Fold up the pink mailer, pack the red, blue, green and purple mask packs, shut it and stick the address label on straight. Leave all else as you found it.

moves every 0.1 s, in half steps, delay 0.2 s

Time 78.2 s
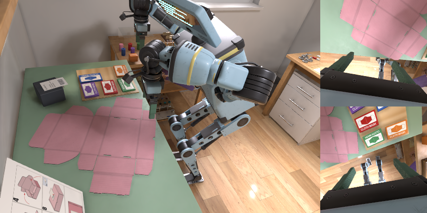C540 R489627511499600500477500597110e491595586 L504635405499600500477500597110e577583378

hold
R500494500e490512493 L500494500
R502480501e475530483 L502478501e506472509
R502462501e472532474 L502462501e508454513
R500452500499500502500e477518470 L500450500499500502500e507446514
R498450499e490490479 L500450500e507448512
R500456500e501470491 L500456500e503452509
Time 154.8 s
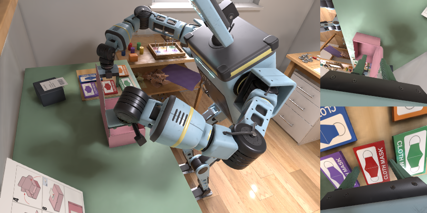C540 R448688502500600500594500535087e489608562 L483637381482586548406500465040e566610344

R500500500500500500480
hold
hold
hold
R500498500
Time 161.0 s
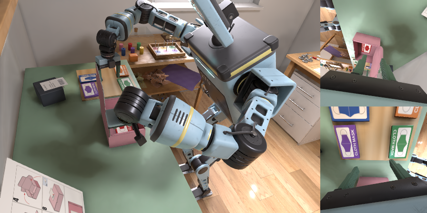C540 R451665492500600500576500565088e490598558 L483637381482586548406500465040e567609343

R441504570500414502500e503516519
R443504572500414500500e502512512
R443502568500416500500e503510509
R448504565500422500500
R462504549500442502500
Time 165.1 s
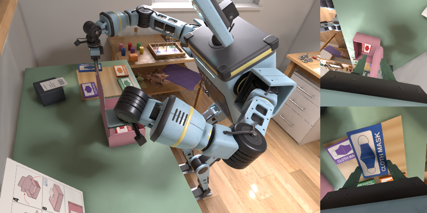C540 R430667519499600500478500597072e491607566 L483637381482586548406500465040e567609344

R557498428500584500500
R555498427500586500500
R558498426500588500500
R558498422500588500500e493478465
R562498412500584500500e490474448
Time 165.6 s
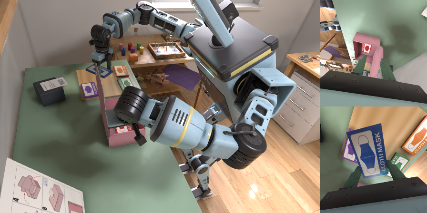C540 R444664501500600500546500589072e491601562 L483637381482586548406500465040e567609344

R566496397500578500500e488476433
R562498380500556500500e485484411
R556500369500528500500e488488393
R551500362e493494382
R549498360498502500500e501500373
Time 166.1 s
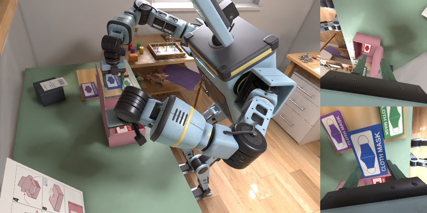C540 R462664471500600501594500535072e488595546 L483637381482586548406500465040e567609344

R549500360e511504370
R549504362
R542532381
R532572408
R516590448
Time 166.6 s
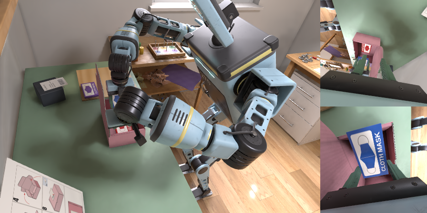C540 R476665434500600500594500533072e489596512 L483637381482586548406500465040e567609344

R505588482
R498568502
R499544504
R498520502
R500508500
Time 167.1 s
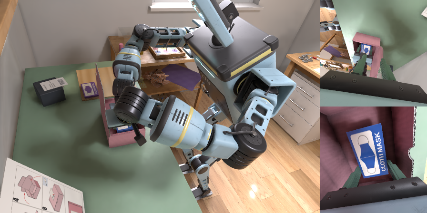C540 R479685424500600500594500533072e492609498 L483637381482586548406500465040e567609344

hold
hold
R500500502502500500516
hold
hold
hold
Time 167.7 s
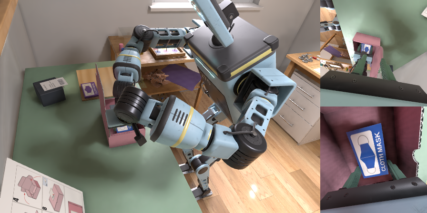C540 R479687424500600500594500533075e492610498 L483637381482586548406500465040e567609343

R500490498
R500464498
R497432504
R494402515e500442526
R486400538e495436544
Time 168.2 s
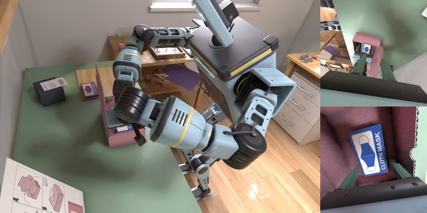C540 R479683424500600500594500533088e492608498 L483637381482586548406500465040e567609343

R472434579e483454576
R461474611500500498500e475474610
R455494625e478488620
R455498625e487492615
R457502625e493500612
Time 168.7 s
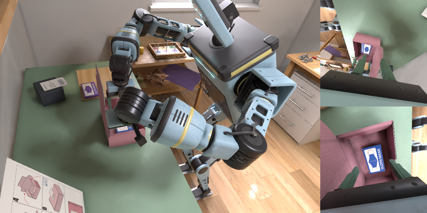C540 R475665437499600500594501533088e489596515 L483637381482586548406500465040e567609343

R457500625e502500609
R461502626e510502609
R477504626500498500500e518504610
R505504626500494500500
R532506624500492500500
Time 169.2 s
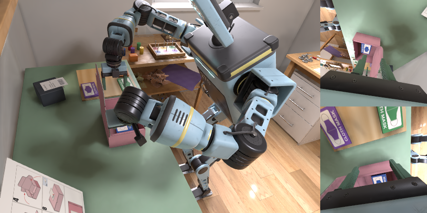C540 R462664474500600500594500533088e488595546 L483637381482586548406500465040e567609343

R547506618502492500500
R545506602502494498500
R534504570500496498500
R520504539500496500500e523504534
R508502515
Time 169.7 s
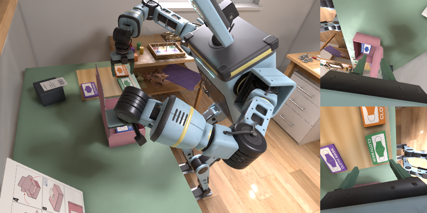C540 R469666506500600500592500539088e498599577 L483637381482586548406500465040e567609343

hold
hold
R500500500
R500508500
R500526500
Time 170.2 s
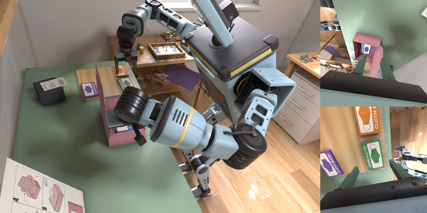C540 R471666511500600500591500541088e502599582 L483637381482586548406500465040e567609343

R500546500500502500500
R502562500
R502568500500502500500
R500564500
R500552500e491512491
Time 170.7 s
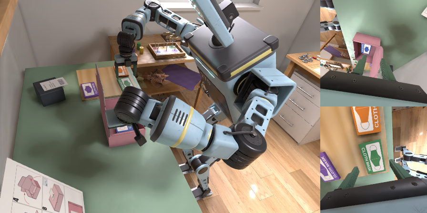C540 R472675511500600500592500540088e500603581 L483637381482586548406500465040e567609343

R500536500
R500520500
hold
hold
R500500500500500500479
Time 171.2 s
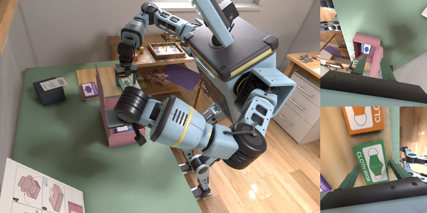C540 R472688511500600500592500540088e498607579 L483637381482586548406500465040e567609344

hold
hold
hold
hold
R500492500
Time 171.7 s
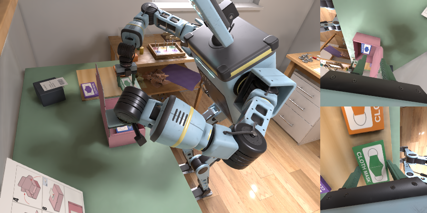C540 R472688511500600500592500540073e498607579 L483637381482586548406500465040e567609344

R500482500
R500468500500500500490
R500460500
R500470500
hold
hold
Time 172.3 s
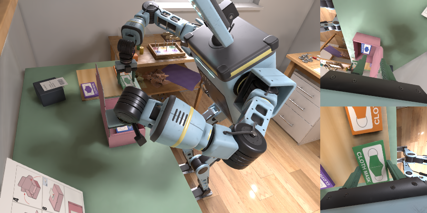C540 R472682511500600500592500539072e499605580 L483637381482586548406500465040e567609344

hold
hold
hold
R500462500
R495428491
R479422454500502500500e484460461
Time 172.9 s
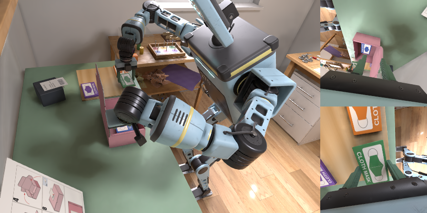C540 R472680511500600500592500539072e500604580 L483637381482586548406500465040e567609343

R460440415502506498500e458456413
R448464385502508500500e448468385
R452486372500508500500e452484376
R478496365e462494377
R504500363498502502500e473498381
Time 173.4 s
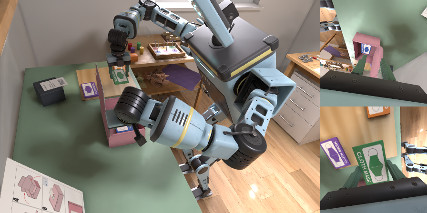C540 R463664492500600501594499535072e493596565 L483637381482586548406500465040e567609344

R528500365e484496380
R542500365e493498384
R546500365e502500377
R546508371500500500500
R542532385
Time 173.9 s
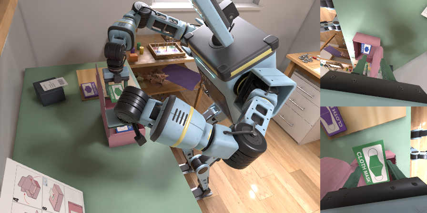C540 R468664455500600500594500534072e487594532 L483637381482586548406500465040e567609344

R532560408
R518578448
R506580485
R498560502
R500536502
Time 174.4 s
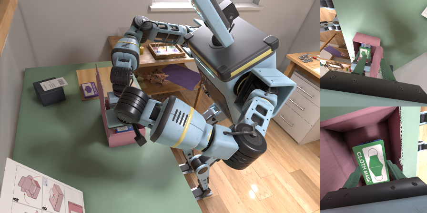C540 R476677432500600501594500534072e489602506 L483637381482586548406500465040e567609344

R500516502
hold
hold
R500502502500500500516
hold
